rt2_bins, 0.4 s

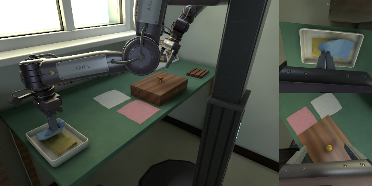R 275 -181 184, 27 38 -88, 82 -57 0, 110. L 361 428 84, -3 0 -100, 100 -7 -3, 4. Base. Camera -196 668 482, 53 -72 -45, -81 -59 0

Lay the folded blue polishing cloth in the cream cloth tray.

0 128 128 128 128 128 128 0 116 129 105 129 143 128 251 128 128 128
